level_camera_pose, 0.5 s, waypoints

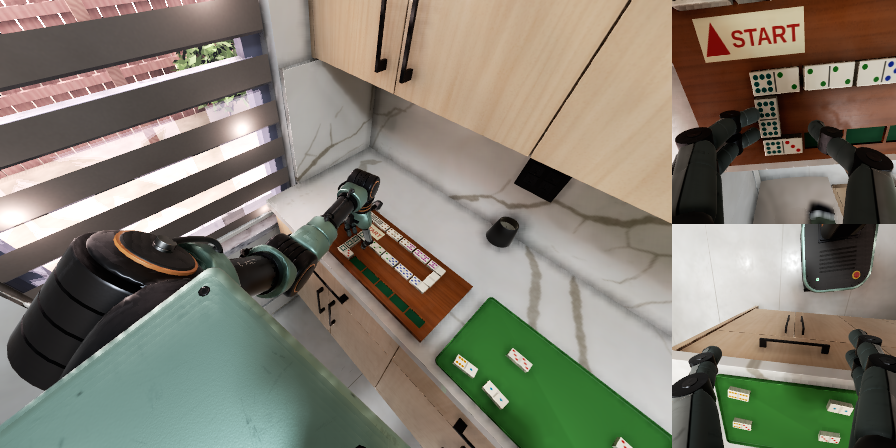R 321 664 -119, 8 99 -6, -73 10 68, 126, tips 0 -75 146, 12 74 147, -12 74 147. L 72 721 548, 0 100 0, 53 0 -85, 49, tips 0 34 146, 12 -32 147, -12 -32 146. Base. Head 40 50. Camera 783, 0 76 65, 100 0 0
R580666220508599494427510568126t500500500i500500500m500500500 L518680387500600500553500415049t500500500i500500500m500500500 B500500500 E500500

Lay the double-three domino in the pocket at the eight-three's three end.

L536680373500600500496500400050 E499500
